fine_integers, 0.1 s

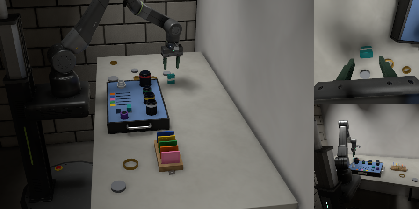R 619 144 105, -2 9 -100, -99 -17 0, 59. Base. Camera 314 -1698 903, 11 87 -49, 99 -13 -1
61938,14439,10476,-23521,19913,1124,5942,0,0,0

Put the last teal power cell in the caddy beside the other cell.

61867,15254,9779,-23933,20256,-14,5942,1,-14,0
